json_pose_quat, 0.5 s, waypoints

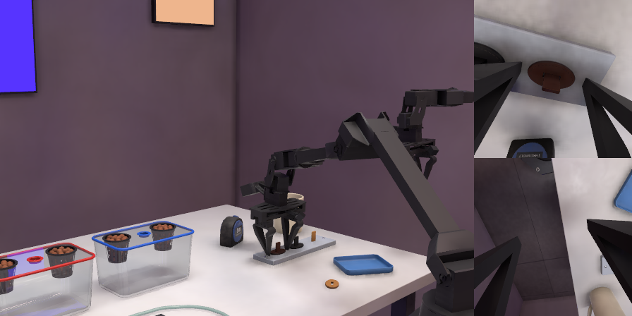R 353 -48 163, -5 -1 -100, 7 100 -1, 66. L 572 204 25, 6 -1 -100, 13 99 0, 61. Camera -175 1280 446, 62 -77 -16, -78 -63 1
{"right": {"position": [0.353, -0.048, 0.163], "rotation": [0.023, -0.036, -0.999, 0.006], "gripper": 0.066}, "left": {"position": [0.572, 0.204, 0.025], "rotation": [0.032, 0.067, 0.997, -0.001], "gripper": 0.061}}

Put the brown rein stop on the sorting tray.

{"left": {"position": [0.571, 0.203, 0.030], "rotation": [0.027, 0.066, 0.997, -0.001], "gripper": 0.033}}
